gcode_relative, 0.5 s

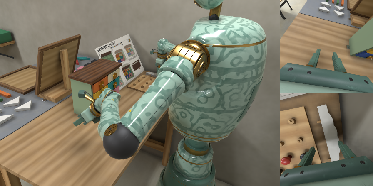R 451 -493 48, 0 -6 -100, 9 -99 6, 76. L 434 329 125, 71 6 -70, 8 -100 0, 41. Base. Camera -162 887 716, 43 -76 -49, -86 -51 5

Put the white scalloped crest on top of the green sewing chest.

T1 G91 G1 X-2.0 Y-13.3 Z-8.4 A0.0 B0.0 C0.5 S76.3
